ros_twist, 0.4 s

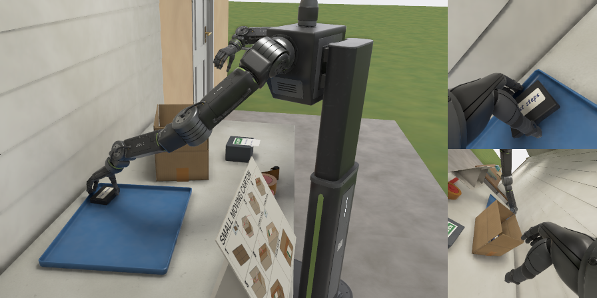R 556 -233 354, 14 35 -93, -11 94 33, 70, tips 13 -2 104, 17 80 105, 4 81 105, -10 82 102, -23 82 89. L 548 497 31, 2 1 -100, -92 -39 -2, 81, tips 13 7 104, 17 -85 106, 4 -88 104, -10 -87 102, -23 -85 87. Base. Camera -535 1272 746, 54 -75 -40, -81 -59 1

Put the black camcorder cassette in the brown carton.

right_twist: {linear: {x: 0.000, y: -0.001, z: 0.000}, angular: {x: 0.00, y: 0.00, z: 0.00}}
right_gripper: {position: 0.070}
right_thumb: {thumb_x: 0.000, thumb_y: 0.000, thumb_z: 0.000}
right_index: {index_x: 0.000, index_y: 0.000, index_z: 0.000}
right_middle: {middle_x: 0.000, middle_y: 0.000, middle_z: 0.000}
right_ring: {ring_x: 0.000, ring_y: 0.000, ring_z: 0.000}
right_little: {little_x: 0.000, little_y: 0.000, little_z: 0.000}
left_twist: {linear: {x: -0.006, y: -0.004, z: -0.009}, angular: {x: 0.00, y: 0.00, z: 0.00}}
left_gripper: {position: 0.070}
left_thumb: {thumb_x: 0.000, thumb_y: -0.016, thumb_z: 0.001}
left_index: {index_x: 0.000, index_y: 0.009, index_z: 0.000}
left_middle: {middle_x: 0.000, middle_y: -0.010, middle_z: 0.000}
left_ring: {ring_x: 0.000, ring_y: 0.013, ring_z: 0.000}
left_little: {little_x: 0.001, little_y: 0.019, little_z: 0.009}
cmd_vel: {linear: {x: 0.000, y: 0.000}, angular: {z: 0.000}}
